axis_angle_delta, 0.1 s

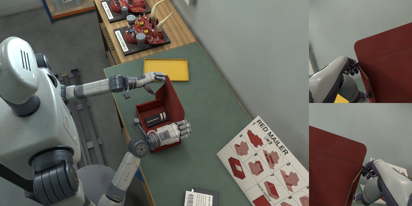R 549 -70 183, 69 27 -67, 72 -20 66, 58, tips 14 10 125, 20 83 125, 4 84 125, -13 82 122, -27 83 109. L 560 154 183, 66 -34 -67, -74 -13 -66, 62, tips 15 -8 124, 20 -86 126, 4 -84 125, -13 -84 122, -27 -86 109. Camera 254 -497 1181, 20 50 -84, 93 -37 0

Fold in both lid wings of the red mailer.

right position: -0.7 0.1 -0.2; rotation: 0.09 -0.69 0.72 8.0; gripper: 3.5; thumb: 0.2 1.7 -0.3; index: 0.0 -0.9 -0.1; middle: 0.0 -0.6 -0.1; ring: 0.0 -0.1 0.0; little: 0.0 0.0 0.0
left position: -0.8 0.1 -0.3; rotation: -0.15 -0.69 -0.71 8.2; gripper: 5.0; thumb: 0.1 -1.0 0.0; index: 0.0 0.6 0.0; middle: 0.0 0.2 0.0; ring: 0.0 0.5 0.0; little: 0.0 0.5 0.0
